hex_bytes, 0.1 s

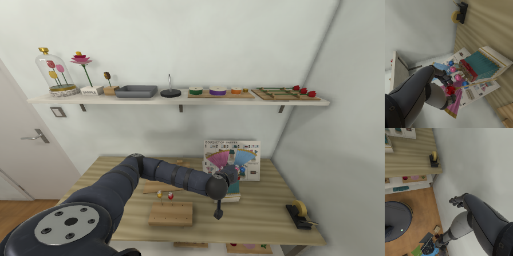R 472 402 -71, -32 91 -28, 69 42 59, 96, tips 15 -12 123, 21 106 124, 4 106 125, -13 107 122, -28 104 102. L 141 508 414, -19 56 81, -98 -12 -15, 26, tips 15 -27 124, 23 -67 125, 6 -69 125, -10 -42 56, -22 -42 51. Base. Head 34 32. Camera 845, 0 52 85, 100 0 0

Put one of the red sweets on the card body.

8008008008008008000008008008008008008008008008008008008008008008007866FA7DA8597F284DE24800800800800800800800800800800800800800800800800800800800800
